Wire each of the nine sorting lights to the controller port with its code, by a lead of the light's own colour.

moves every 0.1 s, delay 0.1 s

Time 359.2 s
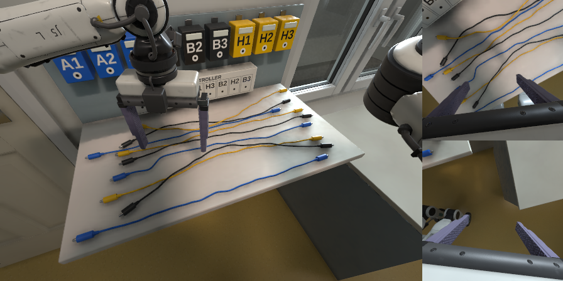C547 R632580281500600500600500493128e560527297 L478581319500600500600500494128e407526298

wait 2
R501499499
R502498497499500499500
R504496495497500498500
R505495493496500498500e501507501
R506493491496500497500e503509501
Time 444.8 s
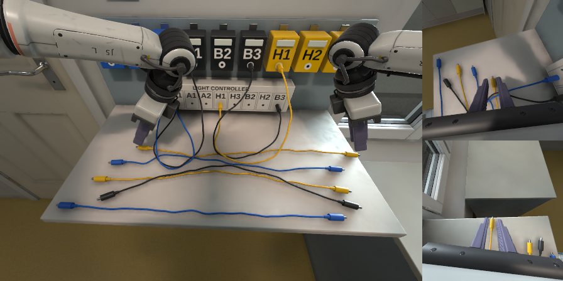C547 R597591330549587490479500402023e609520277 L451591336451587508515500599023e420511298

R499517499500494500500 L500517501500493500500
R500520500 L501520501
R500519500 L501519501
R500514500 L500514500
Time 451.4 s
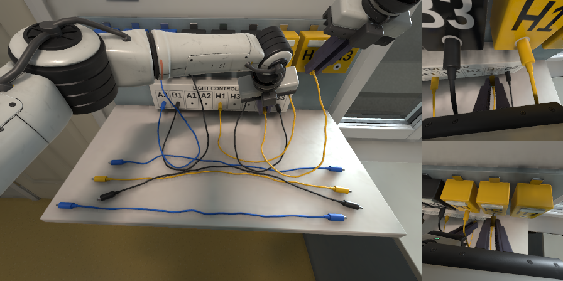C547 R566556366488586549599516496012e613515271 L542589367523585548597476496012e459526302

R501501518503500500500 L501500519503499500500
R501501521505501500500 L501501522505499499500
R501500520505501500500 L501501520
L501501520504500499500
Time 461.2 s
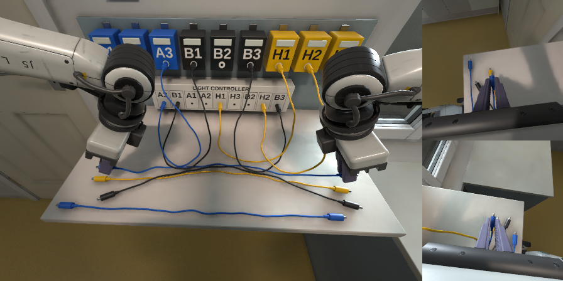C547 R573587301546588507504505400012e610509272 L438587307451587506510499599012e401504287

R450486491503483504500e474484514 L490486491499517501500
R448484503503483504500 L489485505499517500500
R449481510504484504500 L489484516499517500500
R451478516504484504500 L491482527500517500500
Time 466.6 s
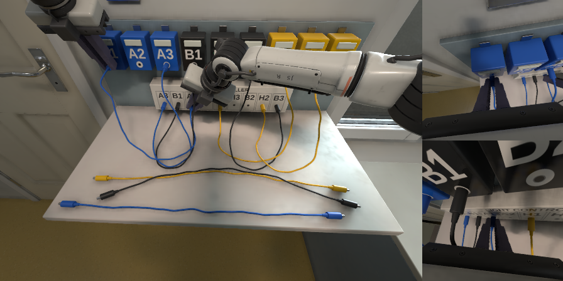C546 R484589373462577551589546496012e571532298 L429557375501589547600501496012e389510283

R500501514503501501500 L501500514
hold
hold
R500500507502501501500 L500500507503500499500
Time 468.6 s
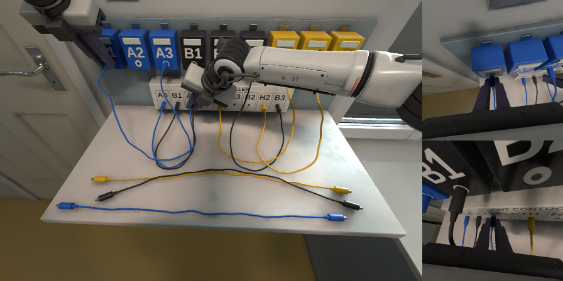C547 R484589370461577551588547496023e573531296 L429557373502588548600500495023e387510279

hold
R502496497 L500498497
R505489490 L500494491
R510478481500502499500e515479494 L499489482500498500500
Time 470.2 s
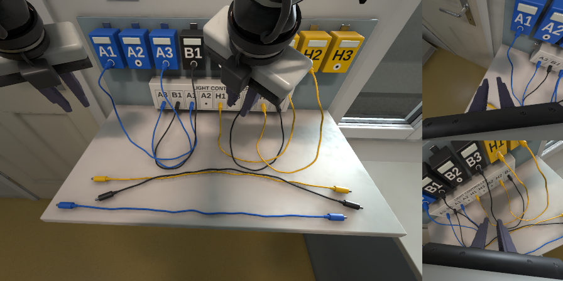C547 R518558323508587548571529436023e588497280 L426561328471587540581500559023e379506267

R541517465494518495500e512495491 L497518466499481500500
R541520466495518495500 L497517466500482500500
R541521468495518495500 L497519467500482500500
R540522469494519495500 L497519468500481500500
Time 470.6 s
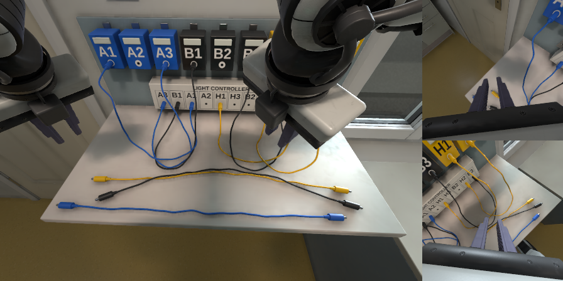C547 R536566307526589537553519417023e594497276 L425569313461587530561500579023e381505268

R540523468494519495500 L497519468499481500500
R540524469495518495500 L496521469499481500500
R539525470495517495500e516509494 L494523470500481500500e503501506
R535527474494518496500e514510496 L493524475500482500500
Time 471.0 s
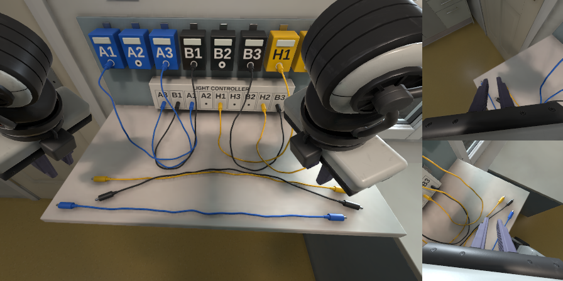C547 R554576294540589521528510405023e601500274 L423578299453587518536501593023e383506271

R529528480495518496500 L492524484500482500500
R521527488496516495500 L493523493500483500500
R512522495496513496500 L494517498500486500500
R505514499497509498500 L496510500500491499500
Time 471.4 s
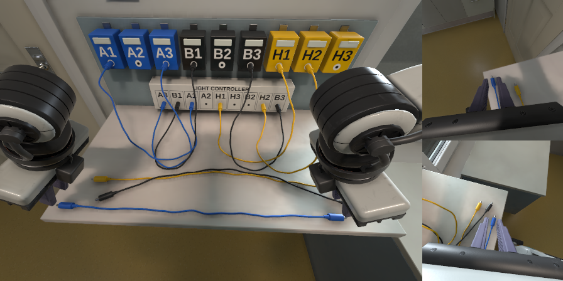C547 R565588286549587503504502400023e603507276 L420588293450586505511500599023e383509274

R502506500 L498504500
R500501500
hold
hold
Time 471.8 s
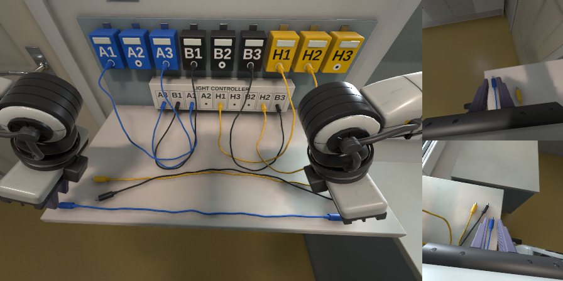C547 R566590286550587499498500400023e603508277 L419590293450587503505500600023e382510274

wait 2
R500500501 L500500501
hold
L501500501
hold
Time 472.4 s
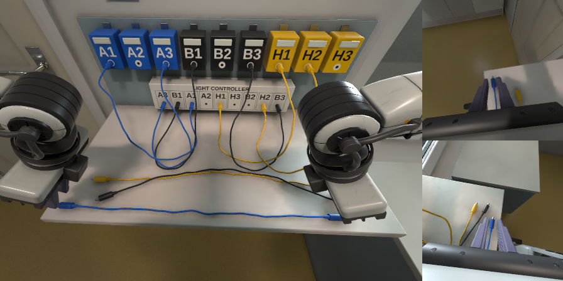C547 R566590286550587499498500400023e603508277 L419590293450587503506500600023e383510274

L500500500
R499501500 L499502500
R499509500500501500500 L499510500500498501500
R499517499500502500500 L499518500500497501500
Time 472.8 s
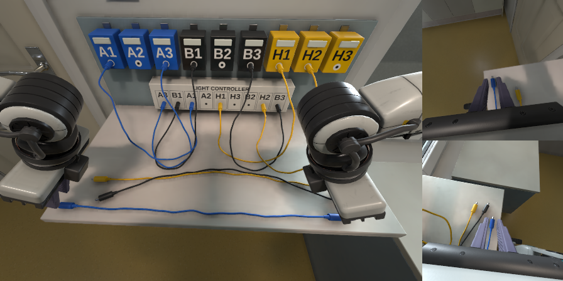C547 R566593286550587499497500400023e603509278 L419593293450586502504500600023e383511275

R499520500 L500520500500498500500
R499518500 L500518500
R500513500 L500514500
R500508500 L500509500
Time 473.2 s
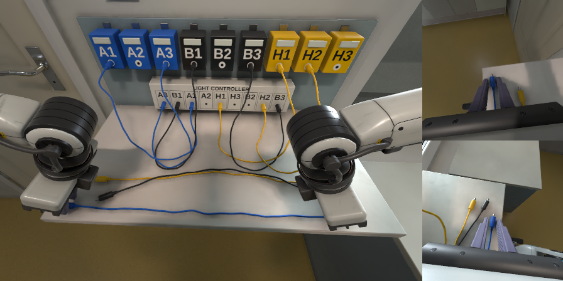C547 R566600286550587498497500400023e601513280 L419600293450586501502500600023e384514278

R500504500
hold
hold
R500501500500500500477 L500501500500500500477
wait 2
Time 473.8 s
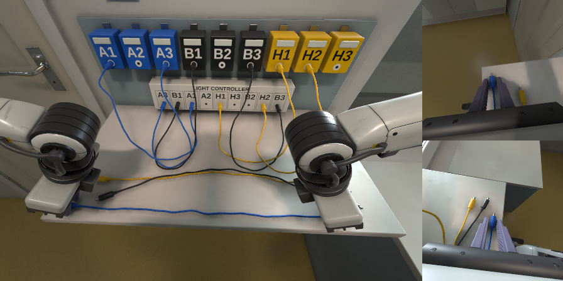C547 R566600286550587498497500400021e601513281 L419600293449586501502500600023e384515278

R500501500
hold
hold
R500496500 L500498501
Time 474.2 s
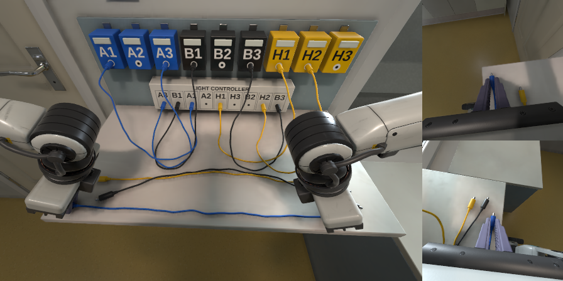C547 R566600286550587498497500400012e601513281 L419600293449586501502500600012e384515279

R498488500500499500500 L502491501500501500500
R495475502501496500500 L504480500500504500500e500487495
R490463504501492501500 L506471500500509500500e500483492
R483461510501488501500 L508467504500513500500e501483491
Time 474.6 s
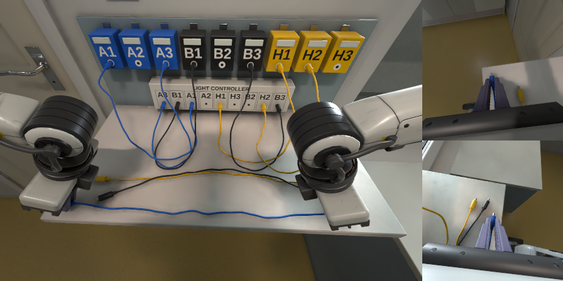C547 R564593287550587502501501400012e601508278 L420594293450586504507500600012e384510276

R476467517502485501500e485477497 L510467510500515500500e502484493
R470474523502483502500e478472498 L512470516499517500500e504486496
R467479527502482502500e477477500 L513475522499518500500e505488499
R466484529502482502500e479488504 L513479526500518500500
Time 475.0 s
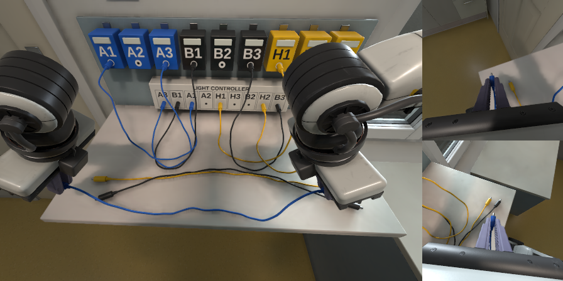C547 R553579295545588515524504403012e592497278 L425581298452587515531500595012e386504274

R465487529502483503500e482495506 L514481528501518500500
R465487529503483503500 L514483529501518500500
R465488530503482502500 L514484530500517500500
R465490530503482502500 L514486531500517500500
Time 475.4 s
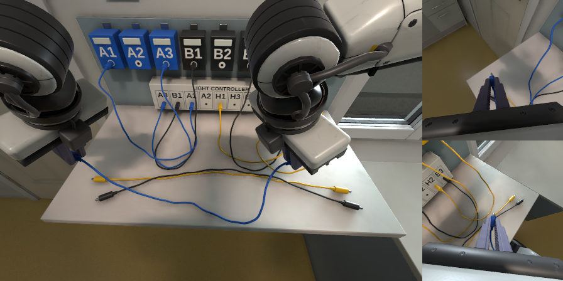C547 R538573308537588529549508413012e584496281 L431573311458587528556500583012e387502274

R464491531503483503500 L514487531501518500500
R465492531503483503500 L514487531501518500500
R465493531502482503500 L514487531500518500500
R466495532502482502500 L514487531500518500500e502499501
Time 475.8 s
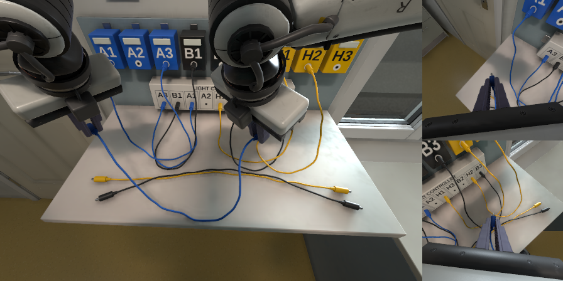C547 R520568323523588541572513432012e578498284 L438566326468587539578500563012e389502276

R467497534503483502500 L513488532501518500500e501499500
R468501535503483503500 L512488532501518500500e501501501
R470505536503482503500 L512489532500518500500e501503503
R474510536503482503500 L512490533500518500500e501504504
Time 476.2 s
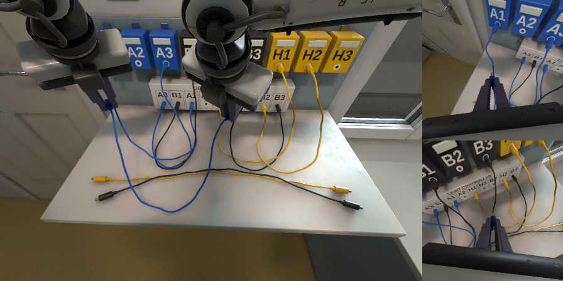C547 R506568338508587548587517453012e573502288 L444560340480587546592500540012e390502277

R477517537503483503500 L510490534501518500500e502504505
R482523537503483502500 L508492535501518500500e501505505
R487529535503482502500 L507495536501518500500
R491530532502483503500 L505497534501517500500
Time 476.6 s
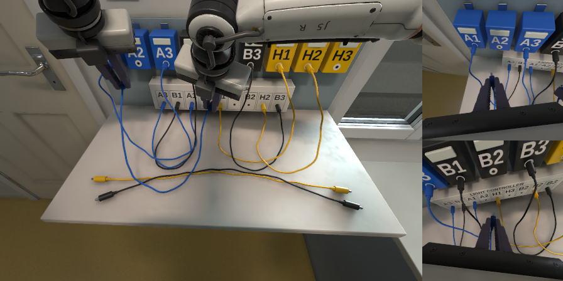C547 R498578354492586551595521479012e572512292 L447557356493587549599500513012e391504279

R495528528502486503500 L503498530501515500500
R497523522502490502500 L501499524500511500500
R497518516501494501500 L501500518500506500500
R498511510 L501500511
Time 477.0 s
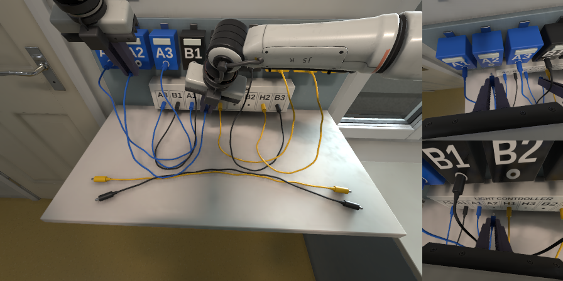C547 R496587364482584551597524494012e573521294 L448557366501587550600500497012e392507282

R499505503500499500500 L500500504501501500500
hold
hold
hold
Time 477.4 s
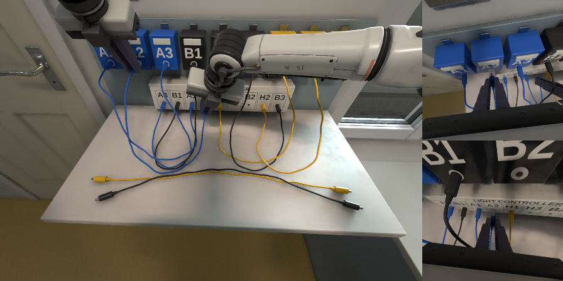C547 R495589365481584551597524496012e573522295 L448557368502586551600500495012e393507283

hold
R501499504 L500500503
R502499507 L500500505
R501500507 L501500506499500500500
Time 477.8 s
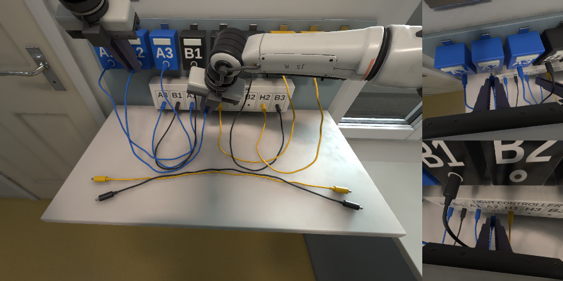C547 R496589367481584551597524496012e572522295 L448557369502586550600500496012e393508283

R500500506 L501499507
R500500509 L500500509
R501500513501500500500 L500500512501500500500
R501500518503501500500 L500501518503500500500
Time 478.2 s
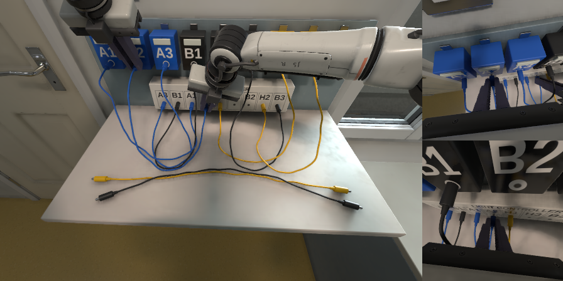C547 R496589370481585550597524496012e571523296 L449557373502587549600500495012e396508286

R501501522505502500500 L500502521505500500500
R501500520 L500501520
hold
L500501519505500499500
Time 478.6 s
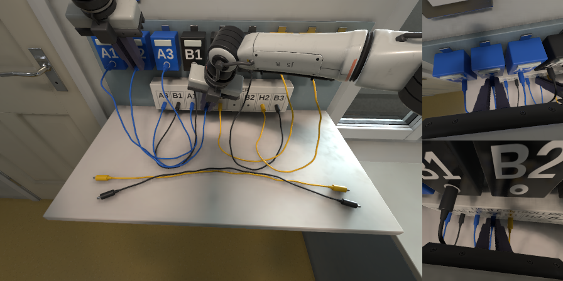C546 R496589372482585550597523495012e569524297 L449557374502587549600501496012e397508288

hold
hold
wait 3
R501500517 L500501517504500499500
R501500515504501501500 L500501514
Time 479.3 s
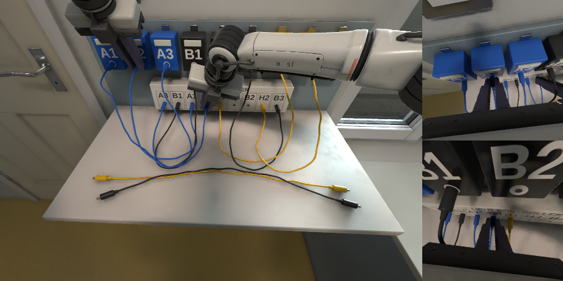C547 R496589372482585550597523495012e569524297 L449557374502587549600501496012e397508288

R501500514 L500501513
hold
hold
R501500507502500501500 L500501506502500500500
R501500501501500501500 L500500500501500500500
